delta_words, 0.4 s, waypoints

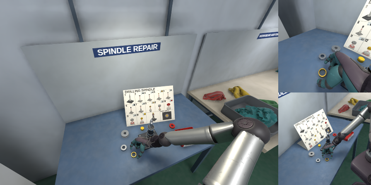R -29 727 355, -46 82 -36, -62 0 79, 39, tips 15 10 124, 15 84 125, 6 44 74, -10 40 66, -21 39 59. Base. Camera 765, 0 58 81, 100 0 0

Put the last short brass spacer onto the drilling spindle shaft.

R left 5 down 9 away 1 tipright 1 close 1t500499500i500500500m500500500r500500500l500500500 B500500500
